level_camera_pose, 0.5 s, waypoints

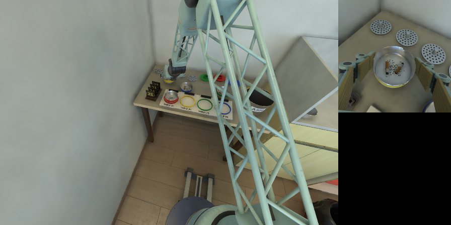R 1 687 931, -14 71 69, 98 2 18, 99. Base. Camera 758, 0 79 62, 100 0 0
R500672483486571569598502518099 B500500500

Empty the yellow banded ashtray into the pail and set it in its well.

R531660469494571570598517492088
